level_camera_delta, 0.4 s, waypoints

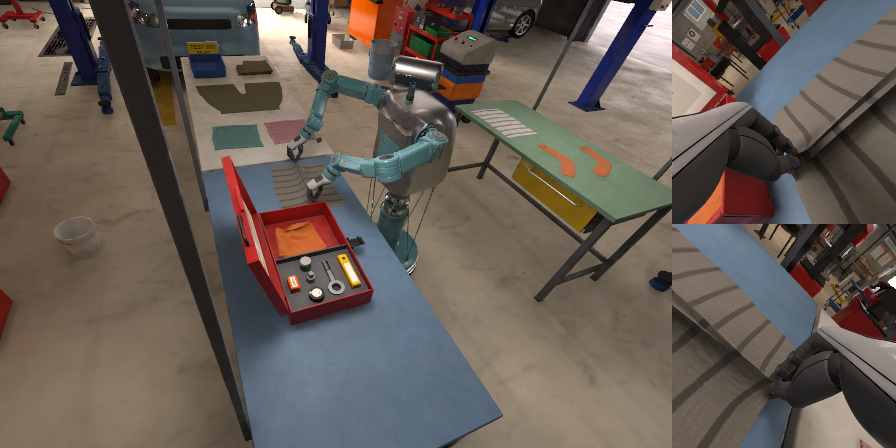R -130 984 1525, 0 100 0, -94 0 -35, 0, tips 16 37 124, 22 50 125, 5 48 125. L -12 984 1207, 0 100 0, 94 0 35, 0, tips 17 -40 124, 22 -52 126, 4 -45 123. Base. Camera 1030, 6 68 73, 100 -9 0

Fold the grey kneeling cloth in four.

R505412503498500507500t504538480i496474485m499488493 L506412502497500506500t503464480i496527486m501508496 B500500500
